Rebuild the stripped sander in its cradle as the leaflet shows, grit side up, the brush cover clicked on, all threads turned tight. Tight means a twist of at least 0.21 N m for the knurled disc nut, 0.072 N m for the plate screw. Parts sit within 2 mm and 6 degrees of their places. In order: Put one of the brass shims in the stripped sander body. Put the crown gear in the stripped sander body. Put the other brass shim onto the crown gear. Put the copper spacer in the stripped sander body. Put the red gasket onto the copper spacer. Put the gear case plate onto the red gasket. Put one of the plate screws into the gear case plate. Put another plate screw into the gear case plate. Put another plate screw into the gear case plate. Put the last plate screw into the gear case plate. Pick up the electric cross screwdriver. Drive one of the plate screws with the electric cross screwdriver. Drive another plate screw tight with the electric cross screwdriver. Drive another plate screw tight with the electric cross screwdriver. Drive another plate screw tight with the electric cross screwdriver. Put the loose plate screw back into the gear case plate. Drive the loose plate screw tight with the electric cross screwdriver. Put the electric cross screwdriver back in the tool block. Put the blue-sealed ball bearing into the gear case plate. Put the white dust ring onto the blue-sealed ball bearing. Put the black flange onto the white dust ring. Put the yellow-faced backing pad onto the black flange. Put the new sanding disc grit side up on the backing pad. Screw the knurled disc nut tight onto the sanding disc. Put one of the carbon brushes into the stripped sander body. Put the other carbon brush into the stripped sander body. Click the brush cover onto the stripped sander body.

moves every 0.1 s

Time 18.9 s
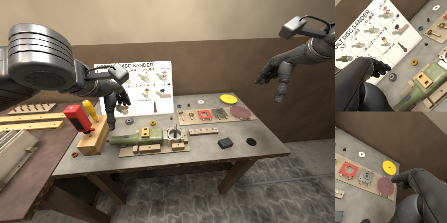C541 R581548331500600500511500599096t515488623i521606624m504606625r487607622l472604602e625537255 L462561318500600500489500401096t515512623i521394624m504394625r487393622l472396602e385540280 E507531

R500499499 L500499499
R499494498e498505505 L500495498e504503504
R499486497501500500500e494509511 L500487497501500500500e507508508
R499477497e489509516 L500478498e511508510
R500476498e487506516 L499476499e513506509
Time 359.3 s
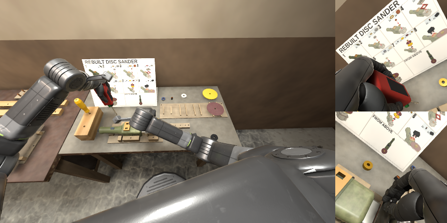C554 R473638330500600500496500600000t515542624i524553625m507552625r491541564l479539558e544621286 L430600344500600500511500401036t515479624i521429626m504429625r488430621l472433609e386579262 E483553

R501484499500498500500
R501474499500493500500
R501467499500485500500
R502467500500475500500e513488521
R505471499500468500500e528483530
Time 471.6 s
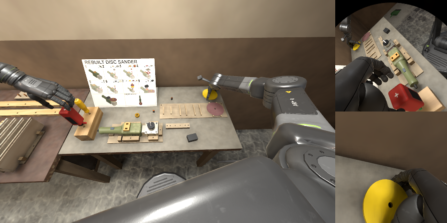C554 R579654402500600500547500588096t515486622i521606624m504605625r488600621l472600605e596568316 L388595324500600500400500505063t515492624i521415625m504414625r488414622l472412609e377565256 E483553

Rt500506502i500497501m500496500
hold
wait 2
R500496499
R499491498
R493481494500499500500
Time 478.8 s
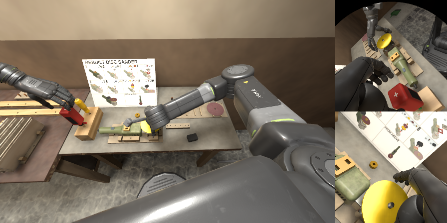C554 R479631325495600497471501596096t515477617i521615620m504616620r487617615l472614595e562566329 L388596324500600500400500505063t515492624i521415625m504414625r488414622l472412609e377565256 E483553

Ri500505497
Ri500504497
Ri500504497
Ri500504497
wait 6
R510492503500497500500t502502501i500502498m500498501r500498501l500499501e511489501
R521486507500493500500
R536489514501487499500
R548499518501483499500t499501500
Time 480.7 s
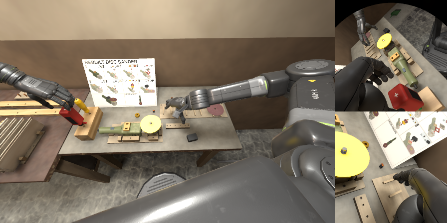C554 R514631339499600498433501574096t515479618i521613621m504614621r487615616l472613596e602554315 L388595324500600500400500505063t515492624i521415625m504414625r488414622l472412609e377565256 E483553

R555507520502480499500
R551506520502481500500e526481476
R545505517502483500500e516478484 Le500499501
R541504516502485500500e510480489 Le500499501
R536504514502486499500e510492488
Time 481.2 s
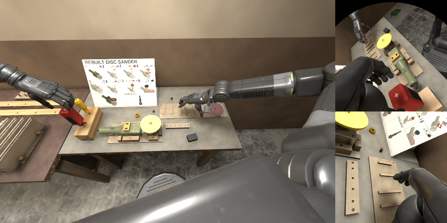C554 R536634348499600501415499552096t515479618i521613621m504614621r487615616l472613596e614545304 L388595324500600500400500505063t515492624i521415625m504414625r488414622l472412609e377564256 E483553

R534504514501487499500e512504487
R534504513501487499500e513515484 Le500501499
R540504514501485500500e513521482
R546505516502483500500e512520483
R551505518503481500500e506514491
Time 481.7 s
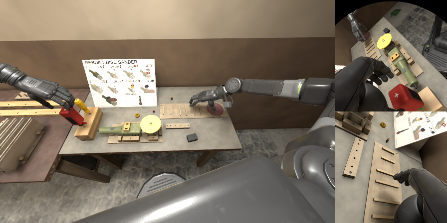C554 R555637356500600503405499531096t515479618i521613621m504614621r487615616l472613596e620551297 L388596324500600500400500505063t515492624i521415625m504414625r488414622l472412609e377564256 E483553

R554506520503479500500
R554505521503479500500
R553507521503479500500
R543512517503483500500
R530518511502488500500
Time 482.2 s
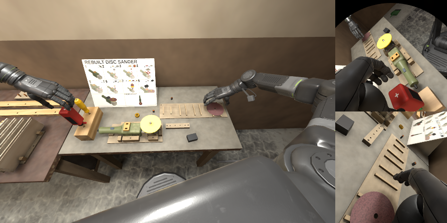C554 R578641365497600507400497500096t515479618i521613621m504614621r487615616l472613596e618556299 L388595324500600500400500505063t515492624i521415625m504414625r488414622l472412609e377564256 E483553

R514515505
R505507501
hold
hold
hold
hold
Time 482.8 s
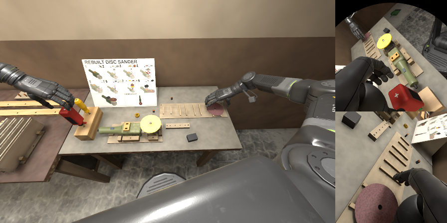C554 R581645366498600507400498497096t515479618i521613621m504614621r487615616l472613596e615559301 L388595324500600500400500505063t515492624i521415625m504414625r488414622l472412609e377564256 E483553

hold
R499498499
hold
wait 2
R501512500
R501524501
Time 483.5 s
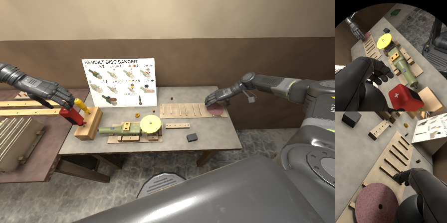C554 R581647366498600507400498497096t515479618i521613621m504614621r487615616l472613596e615559302 L388595324500600500400500505063t515492624i521415625m504414625r488414622l472412609e377564256 E483553

R501528500
R500520499
R500510498
hold
R500499499
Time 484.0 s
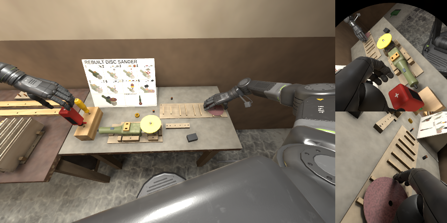C554 R581654366498600507400498497096t515479618i521613621m504614621r487615616l472613596e612564304 L388595324500600500400500505063t515492624i521415625m504414625r488414622l472412609e377564256 E483553

hold
hold
Rt499502501i501497501m500496501
Rt500506503i501496502
R500498499m500496501
Rt501504502i500499501m500496501
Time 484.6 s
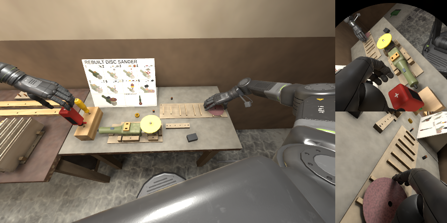C554 R581654366498600507400498497096t515483620i521610623m504610622r487615616l472613596e612564304 L388595324500600500400500505063t515492624i521415625m504414625r488414622l472412609e377564256 E483553

Rt500504502i501500500m500496501
Rt499504502i501496502m500496501
Rt499505502m500496501
Rt499504502m500496501
hold
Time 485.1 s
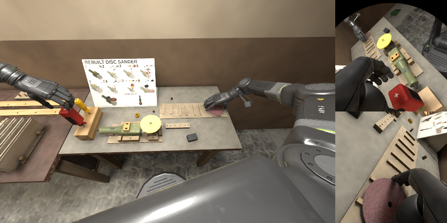C554 R581654366498600507400498497096t514483621i522607624m504605623r487615616l472613596e612564304 L388595324500600500400500505063t515492624i521415625m504414625r488414622l472412609e377564256 E483553

Ri500499500
Rt501506502
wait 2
R500496499
R499491499
R492481496
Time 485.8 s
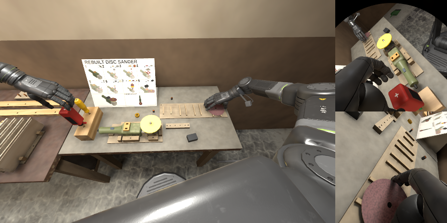C554 R581652366498600507400498497096t514483621i522606624m504605623r487615616l472613596e613563303 L388595324500600500400500505063t515492624i521415625m504414625r488414622l472412609e377564256 E483553

R482473492500501500500
R468470486500502500500
R456470481500503500500
R449472478500504501500
R447473478500504501500
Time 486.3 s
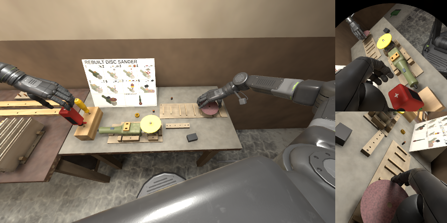C554 R566641360498600507400498500096t515483621i523606624m504605623r487615616l472613596e618557298 L388595324500600500400500505063t515492624i521415625m504414625r488414622l472412609e377564256 E483553

R447475477500504501500e502489499
R446476477500504500500e499488503
R447478477500504500500
R446479477500505500500
R445481476500506501500
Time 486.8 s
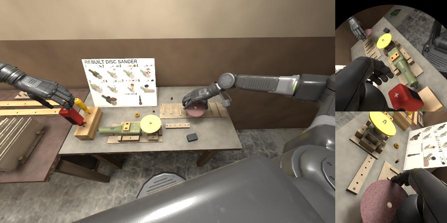C554 R538629349499600507400498508096t515483621i523606624m504605623r487615616l472613596e618552299 L388595324500600500400500505063t515492624i521415625m504414625r488414622l472412609e377564256 E483553

R445483476500507501500
R444487476500507501500e479489524
R444489476500508500500e473489528
R443493476500509500500e468496530
R443495475500510501500e465507529
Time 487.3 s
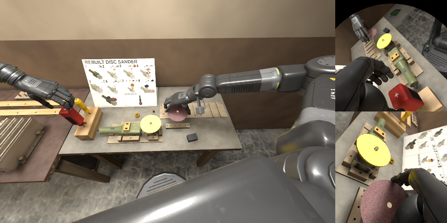C554 R511625338500600508402498521096t515483621i523606624m504605623r487615616l472613596e607548311 L388596324500600500400500505063t515492624i521415625m504414625r488414622l472412609e377565256 E483553

R443498475500511501500e462514529
R443498475500512501500e455518529
R443497476500513501500e449519528
R445497477500514501500
R455501480500513501500
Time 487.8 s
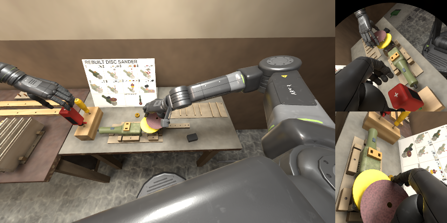C554 R487624328501600507407498537096t515483621i523606624m504605623r487615616l472613596e586556324 L388595324500600500400500505063t515492624i521415625m504414625r488414622l472412609e377564256 E483553

R467505485500511501500
R483505492500507501500
hold
hold
hold
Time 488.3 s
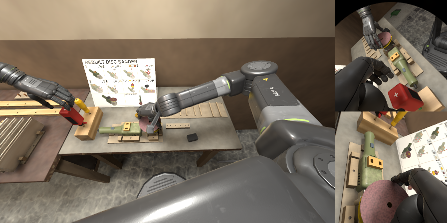C554 R478626324501600507412497547096t515483621i523606624m504605623r487615616l472613596e576562327 L388595324500600500400500505063t515492624i521415625m504414625r488414622l472412609e377564256 E483553

hold
hold
hold
R502500500500500499500
hold
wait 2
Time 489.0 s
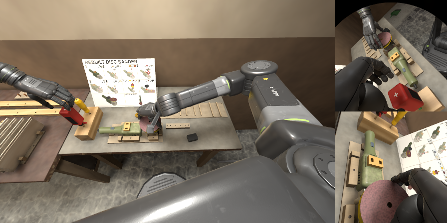C554 R479626324501600507412498547096t515483621i523606624m504605623r487615616l472613596e576561327 L388596324500600500400500505063t515492624i521415625m504414625r488414622l472412609e377564256 E483553

R502500500496500503500
R503500501491500506500
R505501502487500507500
R505501501487500507500
R503503501491500505500
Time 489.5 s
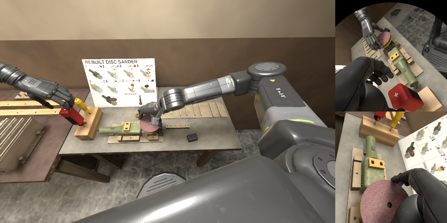C554 R479627324494600493412498547096t515483621i523606624m504605623r487615616l472613596e581562325 L388595324500600500400500505063t515492624i521415625m504414625r488414622l472412609e377564256 E483553

R501506500
R501505499
hold
hold
hold
R501501500499501501500
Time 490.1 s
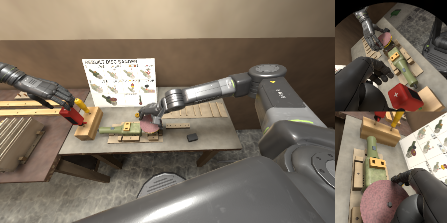C554 R479628324492599490412498547096t515483621i523606624m504605623r487615616l472613596e582563325 L388596324500600500400500505063t515492624i521415625m504414625r488414622l472412609e377564256 E483553

R501503500498501502500
R501503500
hold
hold
hold
hold
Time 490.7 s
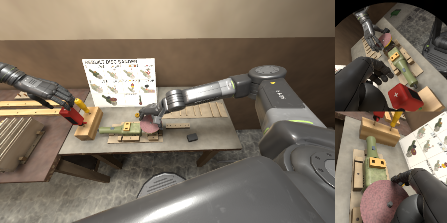C554 R479630325490599488412497548096t515483621i523606624m504605623r487615616l472613596e583564324 L388596324500600500400500505063t515492624i521415625m504414625r488414622l472412609e377564256 E483553

hold
R500499498
hold
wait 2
Rt500504501i500499500
Rt500501500m500499500
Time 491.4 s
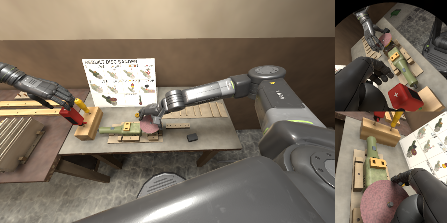C554 R479630324490599488412497548096t515483621i523605624m504605623r487615616l472613596e582564324 L388596324500600500400500505063t515492624i521415625m504414625r488414622l472412609e377564256 E483553

Rt500499500i500501500m500501500r500501500
Rt500499500i500503499m500502500r500502499l500502499
Rt500499499i500504499m500503500r500503498l500503498
Rt500497498i500505498m500503500r500503497l500503497
Rt500494496i499510495m500510496r500508494l499507493
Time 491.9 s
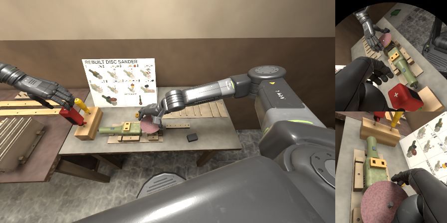C554 R479630324490599488412497548096t514480620i523608623m503608623r487618614l472615595e582564324 L388596324500600500400500505063t515492624i521415625m504414625r488414622l472412609e377564256 E483553

Rt500495496i499509494m500510495
Rt501499499i499506496m500506497r500504497l499503497
Ri499501498r500499501l500500501
Rr500497502l501498503
R501495499t500501500r500496503l501497503
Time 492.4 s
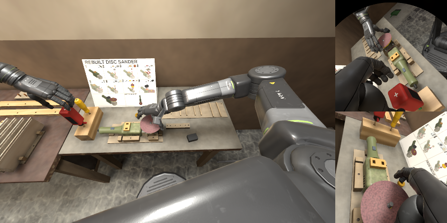C554 R479630324490599488412497548096t515477617i521616618m503617619r487624611l471620590e582564324 L388596324500600500400500505063t515492624i521415625m504414625r488414622l472412609e377564256 E483553

R501492499r500496503l501496504e499491502
R501489499t501501500r500496503l500496503e500490502
R501491499t500500501r500496503l500497503
R501494499
Rt501500500
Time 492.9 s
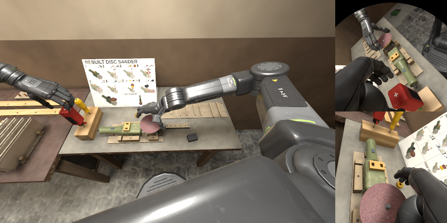C554 R479626324490599488412497548096t515478618i521616618m503617619r487617616l472614595e582561325 L388595324500600500400500505063t515492624i521415625m504414625r488414622l472412609e377564256 E483553

Rt500500499
R501499500
hold
Ri500500501m501499500
Rt499502502i498497502m500483502r500492502l500499501
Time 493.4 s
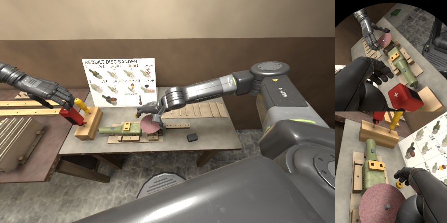C554 R479626324490599488412497548096t516478617i521616618m504616619r487617616l472614595e582561325 L388595324500600500400500505063t515492624i521415625m504414625r488414622l472412609e377564256 E483553

Rt501505504i496493504m501448491r500461502l501479510
Rt501509505i495491505m502434467r501434480l505444505
Rt500508504m502453458r503438456l507431477
Rm502480469r504468452l505453456
Ri499498501r502491471l503483464
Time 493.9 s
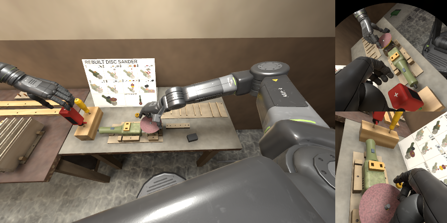C554 R479626324490599488412497548074t515487623i516607623m506546581r490541577l478540578e582561325 L388595324500600500400500505063t515492624i521415625m504414625r488414622l472412609e377564256 E483553

Rm500498494
Rr500500498
R501494499t500506502i500495502r500500498l501500496
R500486500t500511501i500490501r500500499
R496479504501500499500t500512501i500488501
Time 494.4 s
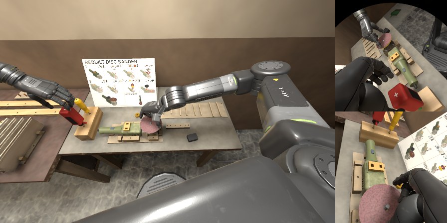C554 R479624324490599488412497548063t515493625i515599626m506544575r490540566l479539560e583560325 L388595324500600500400500505063t515492624i521415625m504414625r488414622l472412609e377564256 E483553

R491477509503500498500t500511500i500488500
R485480515504499497500t500511500i500489500
R481487520504500497500t500512500i500488500
R478494523504500497500t500512500i500489500
R478501524504500497500t500510500i500495500
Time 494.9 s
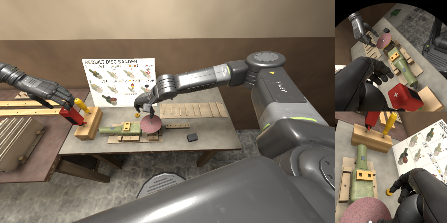C554 R472617332494600493412498548034t515512625i515580626m506544575r490540566l479539560e574555328 L388595324500600500400500505063t515492624i521415625m504414625r488414622l472412609e377564256 E483553

R479506523504499498500t500503500i500496500e473499506
R481512521503500499500t500502500e473501505
R482516520503500499500t500498500i500499500e476507503
R483520519t500506499i500493499m500500499r500500499l500500499e476510502
R484521517502500499500t500502500i500499500r499500500l500501500e477512501
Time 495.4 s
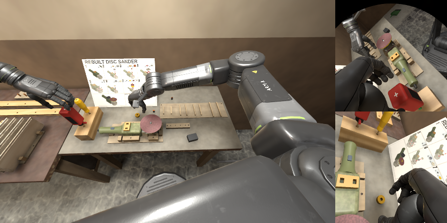C554 R463622342498600497412499547029t515516625i515576626m506543575r490540566l479539560e562556330 L388595324500600500400500505063t515492624i521415625m504414625r488414622l472412609e377564256 E483553

R486524517502500499500t500505499i500495499
R487524515t500499500i500502500m500500501
R487524515
R487525514501500500500r501500500
R487526514502500499500l500499500
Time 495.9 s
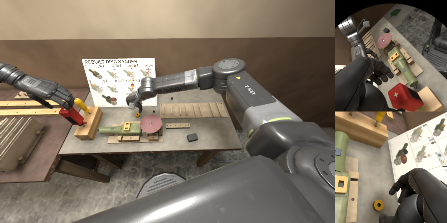C554 R456634350499600499412500547025t515519624i515575625m506543575r489540566l479540560e552563330 L388595324500600500400500505063t515492624i521415625m504414625r488414622l472412609e377564256 E483553

R490525511
R494522507
R499516503
R501508500
hold
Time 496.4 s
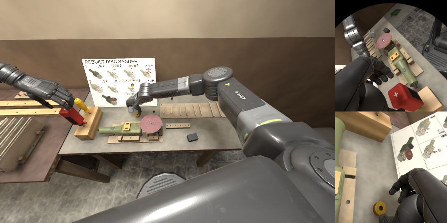C554 R452644354500600500412500547026t515518624i515575625m506543575r490540566l478539560e547569328 L389595324500600500400500505063t515492624i521415625m504414625r488414622l472412609e378564256 E483553

hold
hold
hold
R502511502e495504498
R503523503e493511496
R503527503
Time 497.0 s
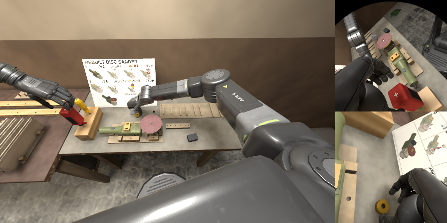C554 R453651355500600500412500547026t515518624i515575625m506543575r490540566l478539560e546570328 L388596324500600500400500505063t515492624i521415625m504414625r488414622l472412609e377564256 E483553

R502520500
R501509500
hold
hold
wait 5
Rt500505500i500496500
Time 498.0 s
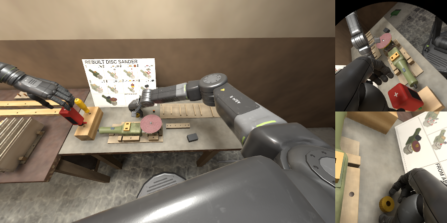C554 R453654355500600500412500547026t515518624i515575625m506543575r490540566l478539560e545574327 L388596324500600500400500505063t515492624i521415625m504414625r488414622l472412609e377564256 E483553

hold
Ri500496500
Rt500504500i500496500
Ri500496500
Rt500503500i500496500
